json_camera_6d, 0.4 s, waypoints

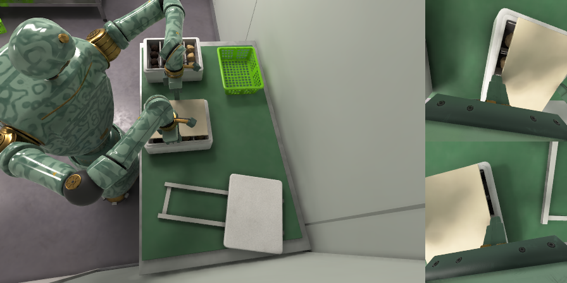R -130 -13 869, 15 39 91, 12 90 -41, 0. L -148 -184 942, -6 58 81, 13 81 -57, 0. Base. Camera 921, 9 -41 -91
{"right": {"position": [-0.130, -0.013, 0.869], "rotation": [0.982, -0.165, -0.086, 0.116, 0.904, -0.411], "gripper": 0.000}, "left": {"position": [-0.148, -0.184, 0.942], "rotation": [0.989, -0.070, 0.128, 0.131, 0.812, -0.569], "gripper": 0.000}, "base": [0.000, 0.000, 0.000]}

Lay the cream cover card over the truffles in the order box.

{"right": {"position": [-0.133, -0.015, 0.880], "rotation": [0.981, -0.178, -0.074, 0.134, 0.905, -0.403], "gripper": 0.000}, "left": {"position": [-0.151, -0.177, 0.950], "rotation": [0.988, -0.076, 0.137, 0.143, 0.795, -0.590], "gripper": 0.000}, "base": [0.000, 0.000, 0.000]}
